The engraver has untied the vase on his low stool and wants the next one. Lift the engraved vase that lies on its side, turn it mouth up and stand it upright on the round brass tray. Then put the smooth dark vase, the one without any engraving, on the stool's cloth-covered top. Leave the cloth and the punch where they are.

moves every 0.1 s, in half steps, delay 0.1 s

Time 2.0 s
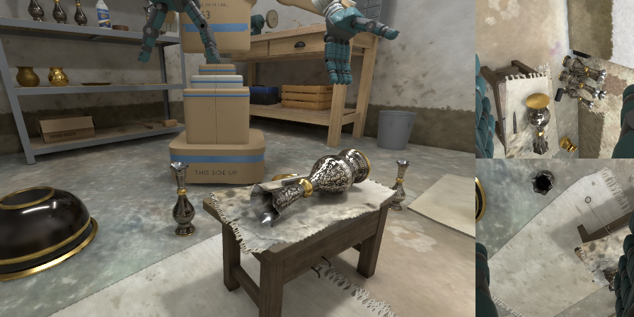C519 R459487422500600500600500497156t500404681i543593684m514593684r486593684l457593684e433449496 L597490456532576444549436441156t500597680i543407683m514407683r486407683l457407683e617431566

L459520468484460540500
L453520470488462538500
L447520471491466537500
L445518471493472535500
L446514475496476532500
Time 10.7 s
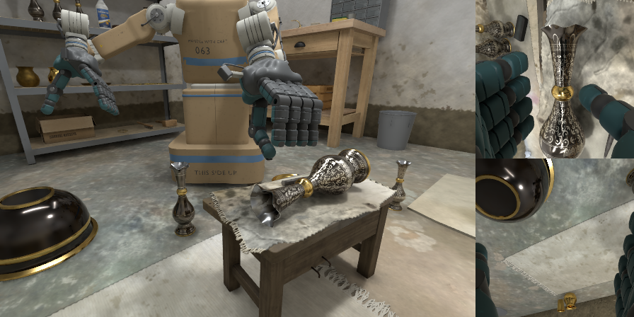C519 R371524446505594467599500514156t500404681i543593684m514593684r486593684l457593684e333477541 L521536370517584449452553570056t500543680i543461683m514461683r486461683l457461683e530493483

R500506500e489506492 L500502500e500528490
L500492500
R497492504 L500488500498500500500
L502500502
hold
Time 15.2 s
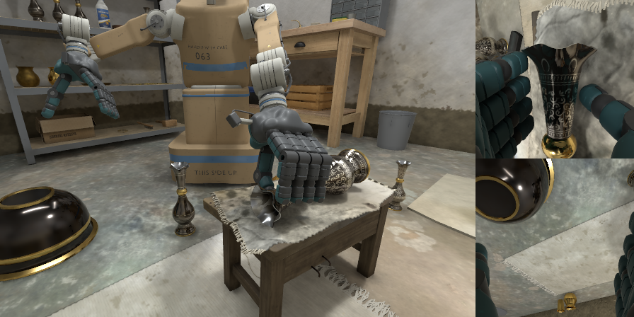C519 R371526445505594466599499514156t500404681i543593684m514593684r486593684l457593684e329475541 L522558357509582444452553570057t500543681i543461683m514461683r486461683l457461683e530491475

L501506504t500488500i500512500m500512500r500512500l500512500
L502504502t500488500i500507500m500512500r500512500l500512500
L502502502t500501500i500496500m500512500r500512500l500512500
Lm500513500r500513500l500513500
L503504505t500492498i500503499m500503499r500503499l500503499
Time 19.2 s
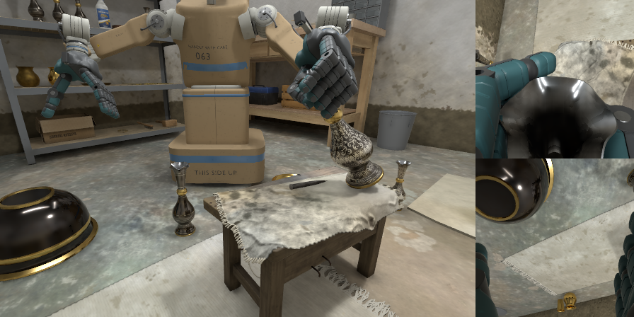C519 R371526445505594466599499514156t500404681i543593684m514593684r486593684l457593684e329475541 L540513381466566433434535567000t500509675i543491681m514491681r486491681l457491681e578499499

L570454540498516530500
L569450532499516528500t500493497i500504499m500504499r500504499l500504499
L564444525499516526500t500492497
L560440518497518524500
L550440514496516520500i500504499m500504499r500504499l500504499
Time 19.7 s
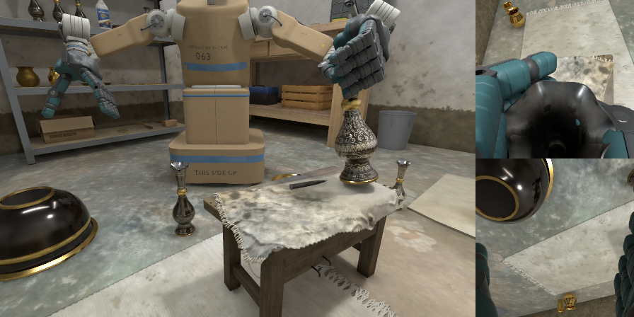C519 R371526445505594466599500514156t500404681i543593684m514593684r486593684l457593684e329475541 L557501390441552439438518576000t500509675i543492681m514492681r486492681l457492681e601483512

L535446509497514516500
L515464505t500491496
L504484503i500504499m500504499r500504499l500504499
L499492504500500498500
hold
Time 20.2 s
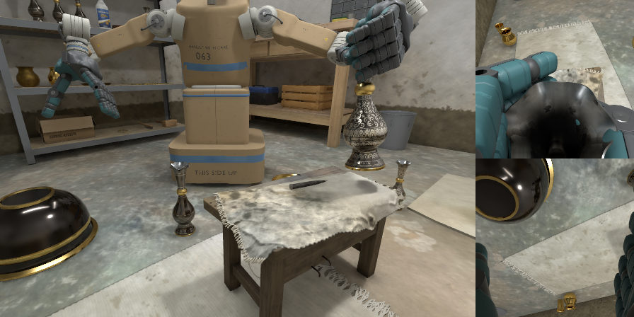C519 R371526445505594466599500514156t500404681i543593684m514593684r486593684l457593684e329475541 L563493391431544443442514581000t500508676i543492682m514492682r486492682l457492682e604476511

Lt500490496
L500494502501500496500m500504498r500504498
Li500504498
L495490513504502499500
L491488533507506504500
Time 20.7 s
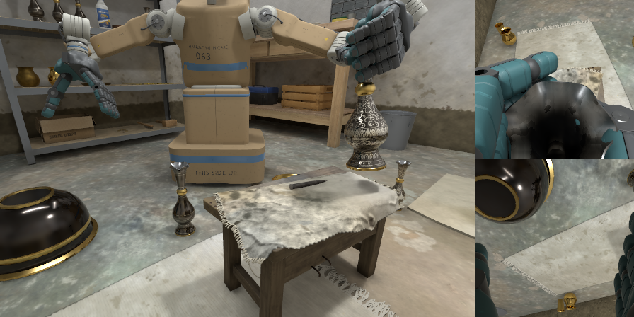C519 R371526445505594466599500514156t500404681i543593684m514593684r486593684l457593684e329475541 L563493391431545443442513581000t500508676i543493682m514493682r486493682l457493682e604476511

L490484553511510508500l500504499
L491484567512514511500
L488482581511520508500
L488486593509524506500
L484492603506526503500m500505499
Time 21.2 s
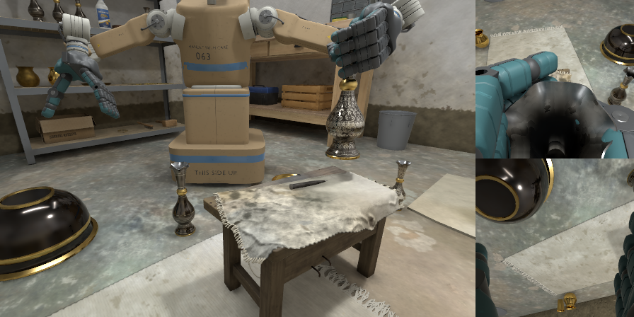C519 R371526445505594466599500514156t500404681i543593684m514593684r486593684l457593684e329475541 L560490408421543456452501588000t500508676i543493682m514493682r486493682l457493682e609471518

L483502607504526501500
L483516605502526498500m500505498r500505498
L484530603500528498500i500505498
L489542600500526498500
L491550596501522496500
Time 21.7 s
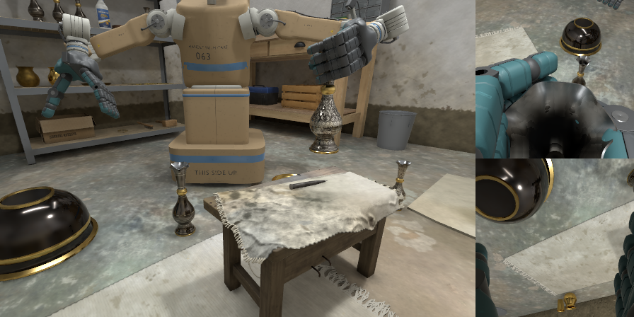C519 R371526445505594466599500514156t500404681i543593684m514593684r486593684l457593684e329475541 L555496435412542476473499596000t500508676i543493682m514493682r486493682l457493682e617460532

L496554593501520496500
L498558591502520498500
L503562588502518498500t500490495
L505562589501514496500l500503499
L505560589501514496500
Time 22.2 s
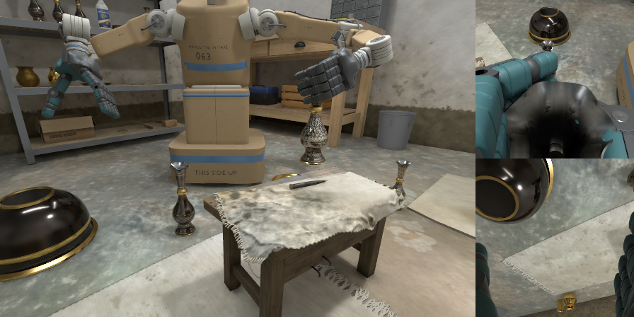C519 R371526445505594466599500514156t500404681i543593684m514593684r486593684l457593684e329476541 L554513458410542490489499599000t500508676i543493682m514493682r486493682l457493682e619459543

L505558589500514498500
L507560589502512498500
L507558591501510496500
L507554591501510496500
L505550591501512496500l500505499
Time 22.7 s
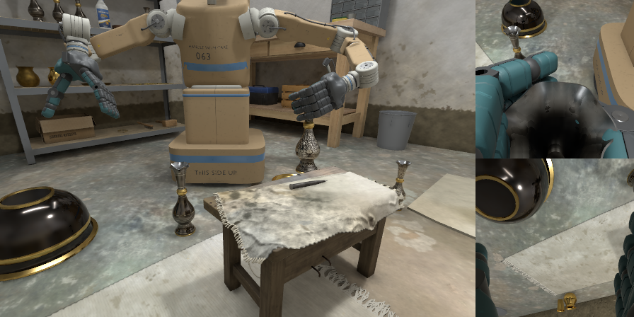C519 R371526445505594466599500514156t500404681i543593684m514593684r486593684l457593684e330476541 L556530482409541499499499600000t500508676i543493682m514493682r486493682l457493682e619462554

L504548593501512496500m500506498
L504546595501510496500
L505544597501508496500
L505544597501508496500
L506542593501510496500t500489495
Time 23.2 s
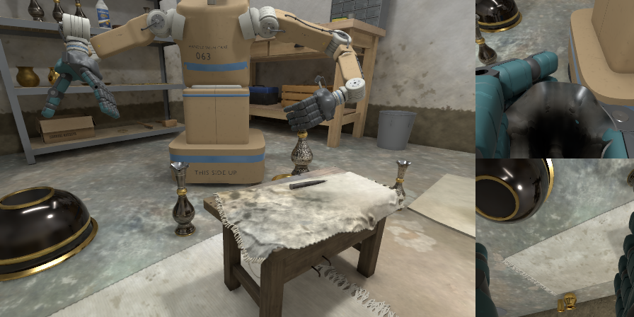C519 R371526445505594466599500514156t500404681i543593684m514593684r486593684l457593684e330476540 L557545508409541506507499600000t500508676i543493682m514493682r486493682l457493682e617466567

L505538587501508496500
L503530576501506496500
L503524566501506496500
L504520554501506496500
L504516544
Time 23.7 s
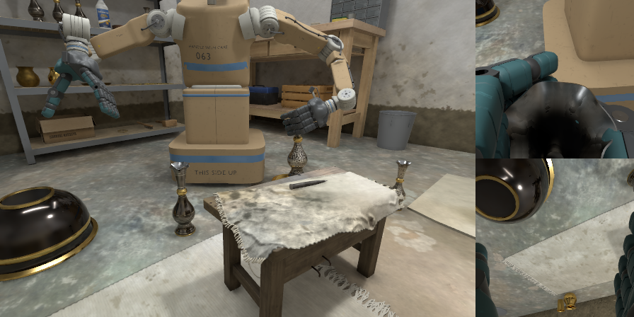C519 R371526446505594466599500514156t500404681i543593684m514593684r486593684l457593684e330476540 L558555529410542512512499599000t500508676i543493682m514493682r486493682l457493682e614469580

L503506527
L502498513
Ll500504499
hold
hold
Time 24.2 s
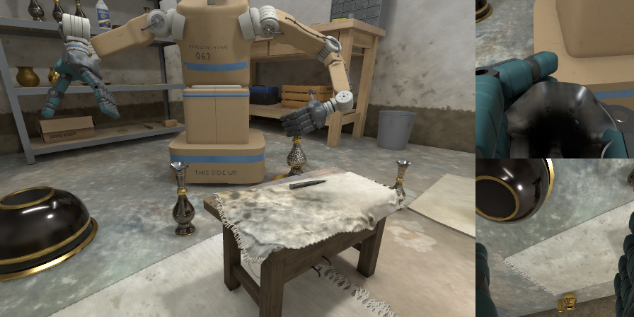C519 R371526445505594466599500514156t500404681i543593684m514593684r486593684l457593684e330476540 L558557534410542513513499599000t500508676i543493682m514493682r486493682l457493682e613470583

Lm500506497
L500496500
L500496498
L500496498
Ll500503499
hold
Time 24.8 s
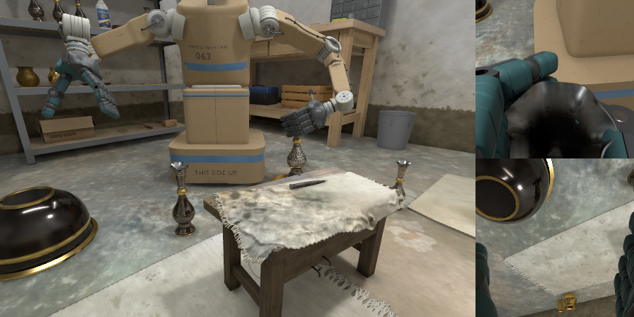C519 R371526445505594466599500514156t500404681i543593684m514593684r486593684l457593684e330476540 L558557533410542513513499599000t500508676i543493682m514493682r486493682l457493682e612471583

hold
L497508504500500500500
L497524506499500504500
L497528506499500504500
L497524504500502502500l500505498
L498520502
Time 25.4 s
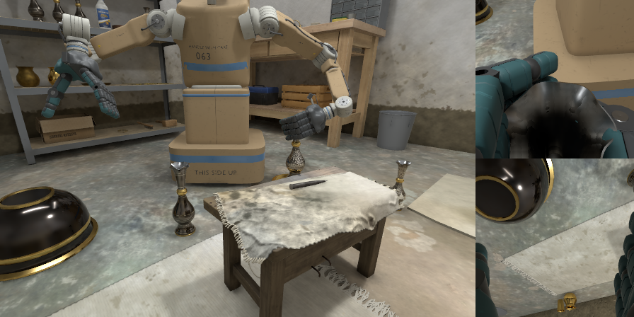C519 R371526446505594466599500514156t500404681i543593684m514593684r486593684l457593684e330476540 L557562534409539512513499599000t500508676i543493682m514493682r486493682l457493682e609479585

L500516502500500498500l500504498
L502512500
L500508500l500504499
L500502500
hold
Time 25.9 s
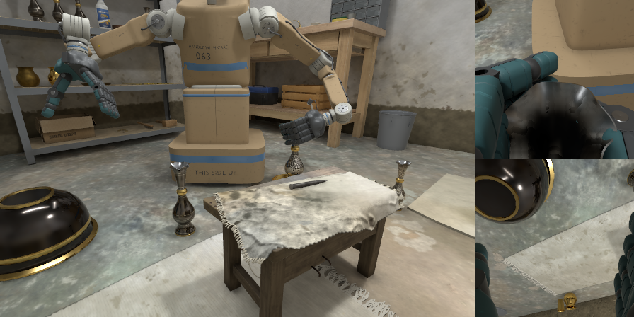C519 R371526445505594466599500514156t500404681i543593684m514593684r486593684l457593684e330476540 L557567534408537513513499599000t500508676i543493682m514493682r486493682l457493682e605486585

hold
L500498500500500500500t500495497i500502499m500503498r500502499l500502499
Lt500499500i500501500m500501500r500501500l500501500
Lt500501500i500499500m500499500r500499500l500499500
Lt500502500i500498500m500498500r500498500l500498500
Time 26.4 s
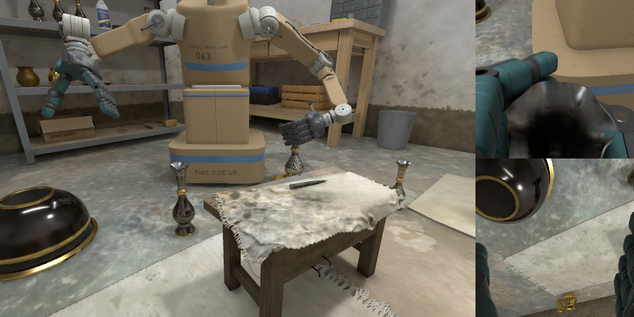C519 R371526445505594466599500514156t500404681i543593684m514593684r486593684l457593684e330476540 L557568534408537513514499599000t500509676i543492682m514492682r486492682l457492682e605487584

Lt500502500i500497500m500497500r500497500l500497500
Lt500503500i500497500m500497500r500497500l500497500
Lt500513502i500489501m500491500r500492500l500489501
Lt500523504i500485501m500481501r500485501l500485501
Lt500531503i500485501m500481500r500485501l500485501
Lt500529503i500484501m500475500r500484501l500484501
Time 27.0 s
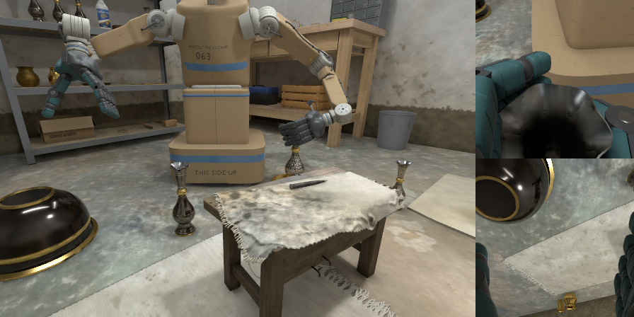C519 R371526446505594466599500514156t500404681i543593684m514593684r486593684l457593684e330476540 L557568534408537513514499599009t500518678i543483683m514483683r486483683l457483683e605486584

Lt500524501i500482501m500468498r500482501l500482501
Lt500521501i500480501m500469498r500480501l500480501
Lt500520500i500479500m500461495r500479500l500479500
Lt500517500i500482500m500471497r500482500l500482500
Lm500486499
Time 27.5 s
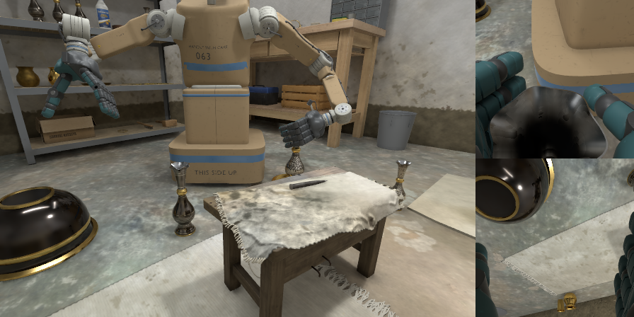C519 R371526446505594466599500514156t500404681i543593684m514593684r486593684l457593684e330476540 L557568534408538513514499599073t500551681i543452683m514452683r486452683l457452683e605486584

Lm500495500
Lm500500501
hold
Lt500501500
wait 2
L516496499
L536496495
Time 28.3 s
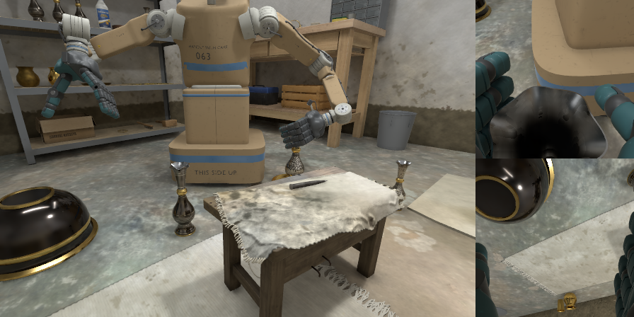C519 R371526446505594466599500514156t500404681i543593684m514593684r486593684l457593684e330476540 L557568534408538513514499599095t500562680i543441684m514441684r486441684l457441684e605486584

L553496492
L563496490
L574494486500500498500
L585492482
L591488473499500496500
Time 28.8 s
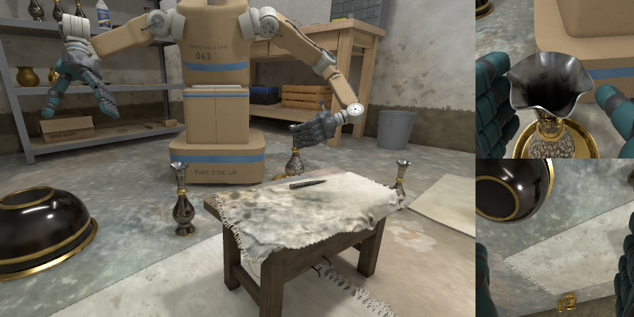C519 R371526445505594466599500514156t500404681i543593684m514593684r486593684l457593684e330476540 L574567531408538513513499599095t500562680i543441684m514441684r486441684l457441684e608485575

L593488461499498494500
L583484441500498492500
L564482425500498488500
L534482409499498484500
L507482402500496482500
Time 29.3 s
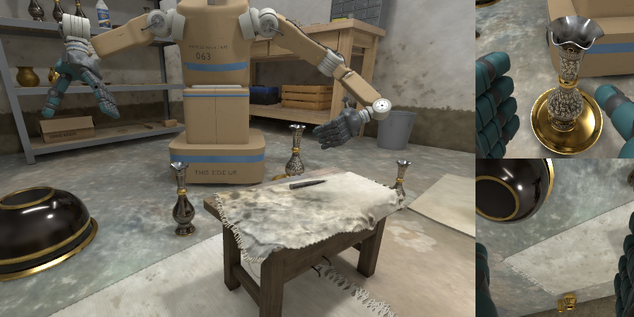C519 R371526445505594466599500514156t500404681i543593684m514593684r486593684l457593684e330476540 L596564517411545511511498599095t500562680i543441684m514441684r486441684l457441684e610486559

L479484400500496482500
L455484406498496481500t500497500i500503500m500503500r500503500l500503500
L437484414497494483500t500492500i500508500m500508500r500508500l500508500
L428486423497494483500t500488500i500512500m500512500r500512500l500512500
L420488429497494483500t500488500i500512500m500512500r500512500l500512500
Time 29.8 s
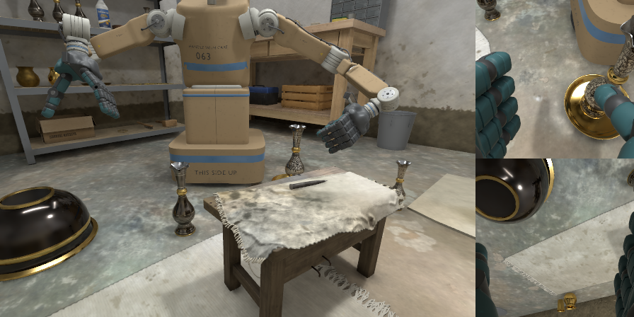C519 R371526445505594466599500514156t500404681i543593684m514593684r486593684l457593684e330476540 L588562493418557508508497600091t500560680i543443684m514443684r486443684l457443684e612483554

L413488432497494485500t500499500i500501500m500501500r500501500l500501500
L410490439497494485500t500494500i500502500m500502500r500502500l500502500
L407490443497496485500t500498500i500502500m500502500r500502500l500502500
L405490445496496487500t500495500i500505500m500505500r500505500l500505500
L405492445496494487500t500498500i500501500m500501500r500501500l500501500
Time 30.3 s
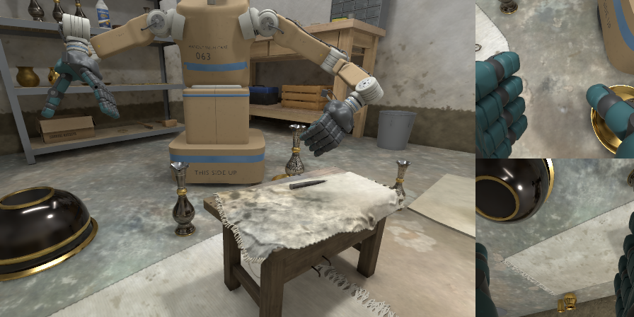C519 R371526445505594466599500514156t500404681i543593684m514593684r486593684l457593684e330476540 L563560474429570505504497600072t500551680i543453684m514453684r486453684l457453684e608489549

L406496449498494487500t500490499i500504500m500504500r500504500l500504500
L406496451499496485500t500498500i500502500m500502500r500502500l500502500
L403496452497496485500t500495500i500503500m500503500r500503500l500503500
L403496452496496487500t500501500i500501500m500501500r500501500l500501500
L403500454498496487500
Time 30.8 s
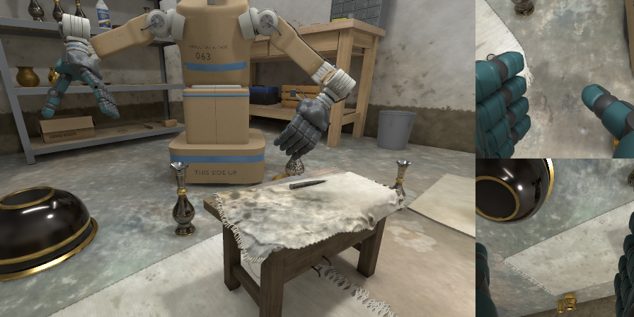C519 R371526445505594466599500514156t500404681i543593684m514593684r486593684l457593684e330476540 L540560461438578502499498600064t500546680i543456684m514456684r486456684l457456684e597503541

L403500456498496487500t500501500
L402502458498496487500
L402504458498498487500
L402508460498498489500
L401508462498498489500
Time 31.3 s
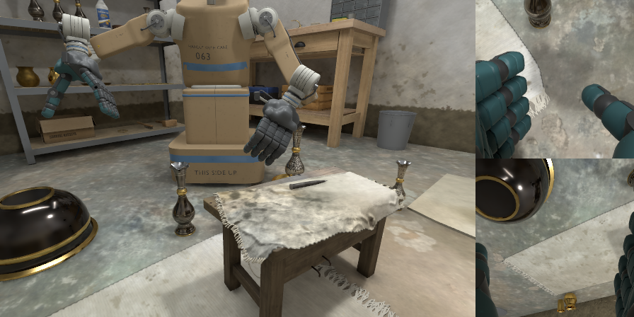C519 R371526445505594466599500514156t500404681i543593684m514593684r486593684l457593684e330476540 L514562449447585499496498600064t500546680i543456684m514456684r486456684l457456684e569521528

L409510468498496489500
L416510471498496491500
L429512478499498494500
L438510482499500496500
L452508486499500496500
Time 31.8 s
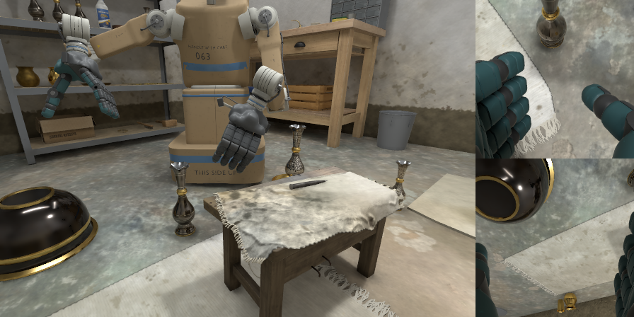C519 R371526445505594466599500514156t500404681i543593684m514593684r486593684l457593684e330476540 L488566440455589498494499600064t500546680i543456684m514456684r486456684l457456684e536526518

L463506491
L480502496498498500500
hold
hold
hold
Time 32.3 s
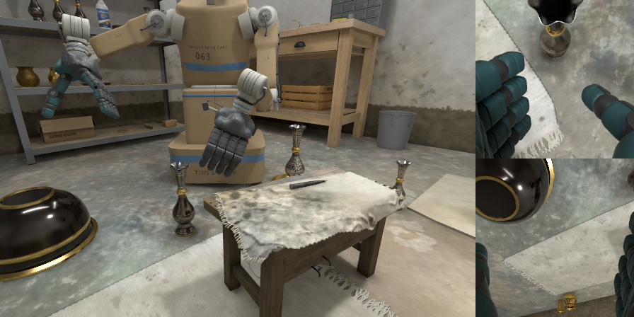C519 R371526445505594466599500514156t500404681i543593684m514593684r486593684l457593684e330476540 L481568438456590497493500600064t500546680i543456684m514456684r486456684l457456684e530526517

hold
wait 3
L482508500
L461520501
L447528500
L443530499498500500500t500497500i500503500m500503500r500503500l500503500
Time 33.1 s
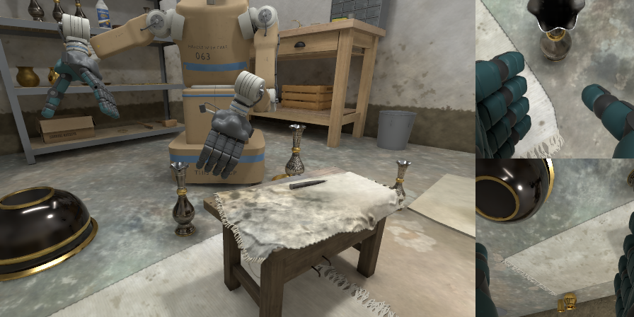C519 R371526446505594466599500514156t500404681i543593684m514593684r486593684l457593684e330476540 L477570438456590497493500600064t500546680i543456684m514456684r486456684l457456684e527526518

L441532499t500495500i500505500m500505500r500505500l500505500
L441532499i500505500m500505500r500505500l500505500
L445528497t500495500i500506500m500506500r500506500l500506500
L449524498t500495500i500506500m500506500r500506500l500506500
L456520497t500499500i500501500m500501500r500501500l500501500
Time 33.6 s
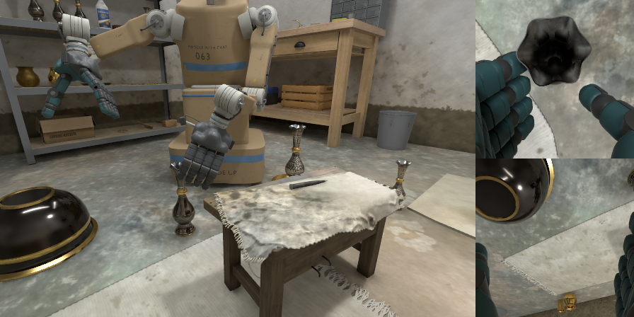C519 R371526445505594466599500514156t500404681i543593684m514593684r486593684l457593684e330476540 L462580437457590497493500600055t500542680i543461684m514461684r486461684l457461684e515525518

L464518499t500494499i500502499m500502499r500502499l500502499
L471512500t500498500i500501500m500501500r500501500l500501500
L480508500t500497500i500502500m500502500r500502500l500502500
L488502500t500493498i500504499m500504499r500504499l500504499
Lt500499500i500501500m500501500r500501500l500501500
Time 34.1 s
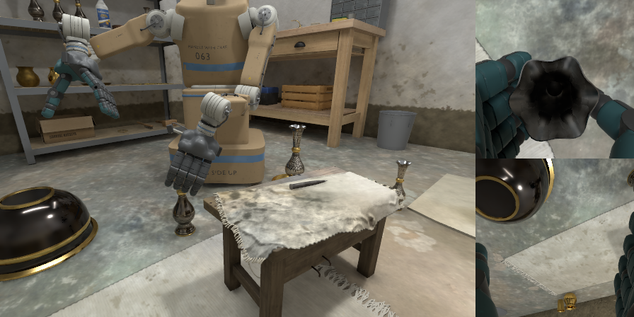C519 R371526445505594466599500514156t500404681i543593684m514593684r486593684l457593684e330476540 L452585436457590497493500600047t500538680i543465684m514465684r486465684l457465684e509523516

hold
hold
Lt500499500i500502500m500502500r500502500l500502500
Lt500496500i500505500m500505500r500505500l500505500
hold
Lt500496500i500505500m500505500r500505500l500505500
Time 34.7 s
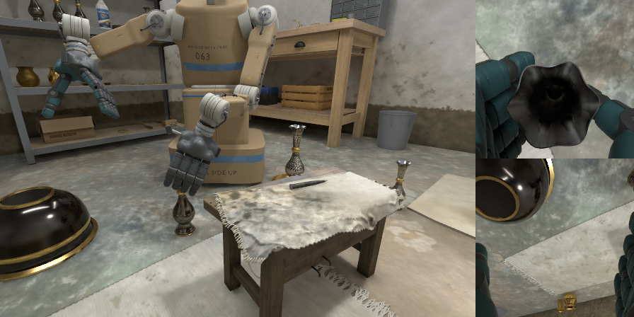C519 R371526445505594466599500514156t500404681i543593684m514593684r486593684l457593684e330476540 L452585436456590497493500600040t500535680i543469683m514469683r486469683l457469683e508523516

Lt500496500i500505500m500505500r500505500l500505500
Lt500496500i500505500m500505500r500505500l500505500
Li500505500m500505500r500505500l500505500
Lt500496500i500505500m500505500r500505500l500505500
Li500505500m500505500r500505500l500505500
